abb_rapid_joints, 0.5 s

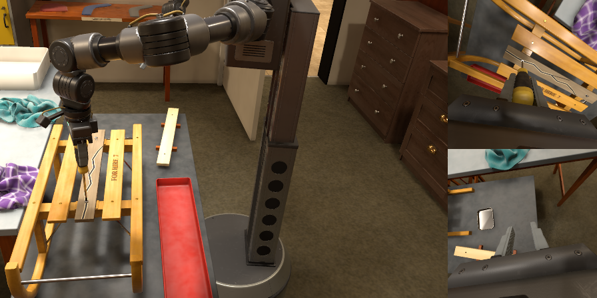R joints 81 64 -123 121 -17 -38 -77, 478 -341 995, 55 17 -82, 30 -95 1, 34. L joints 100 60 -117 85 -72 6 -40, 500 527 1076, 0 1 -100, 42 -91 -1, 29. Torso joints 919. Base. Camera 179 1481 1744, -5 -84 -54, -100 0 8
T_ROB_R: MoveAbsJ [80.5,64.4,-122.6,121.2,-17.5,-38.2,-77.1], vmax, fine, tool0;
T_ROB_R: g_MoveTo 34.3;
T_ROB_L: MoveAbsJ [100.4,60.4,-117.2,85.5,-72.5,6.3,-40.3], vmax, fine, tool0;
T_ROB_L: g_MoveTo 28.8;
Set_torso [918.6];
Set_base [0.0,0.0,0.0];

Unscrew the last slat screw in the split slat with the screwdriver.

T_ROB_R: MoveAbsJ [81.2,64.4,-122.5,121.6,-18.5,-38.2,-76.4], vmax, fine, tool0;
T_ROB_L: MoveAbsJ [99.4,60.7,-115.1,84.6,-73.4,6.2,26.6], vmax, fine, tool0;
T_ROB_L: g_MoveTo 0.2;
Set_torso [914.8];
